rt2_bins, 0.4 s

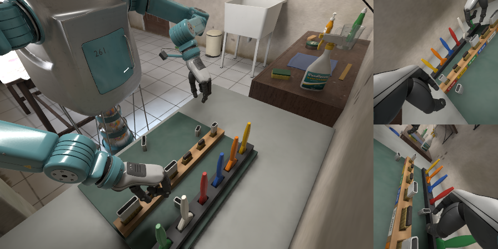R 527 -324 109, 15 0 -99, 76 64 11, 16, tips 15 25 124, 15 69 126, 7 44 74. L 474 49 158, 0 0 -100, -92 38 0, 14, tips 15 -26 124, 15 -68 125, 6 -43 74. Base. Camera 714 -502 562, -35 66 -67, 89 45 -3

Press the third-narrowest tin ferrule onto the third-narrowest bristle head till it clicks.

0 140 139 118 123 125 186 211 128 128 128 128 128 128 128 128 128 128 128 128 128 128 128 217 128 128 128 128 128 128 128 128 128 128 128 128
